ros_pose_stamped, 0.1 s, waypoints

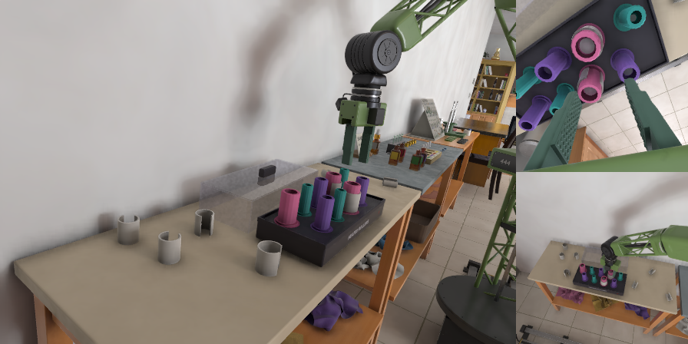R 989 111 151, -2 5 -100, -95 -31 0, 54. Base. Camera 1486 744 332, -36 -89 -29, -93 34 11
pose: {position: {x: 0.9886, y: 0.1112, z: 0.1506}, orientation: {x: -0.810, y: 0.586, z: 0.021, w: 0.016}}
gripper: {position: 0.0537}
base: {forward: 0.0000, left: 0.0000, turn_left: 0.000}

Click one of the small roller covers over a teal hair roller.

pose: {position: {x: 0.9303, y: 0.0234, z: 0.1488}, orientation: {x: -0.792, y: 0.583, z: 0.146, w: 0.108}}
base: {forward: -0.0004, left: -0.0002, turn_left: 0.000}
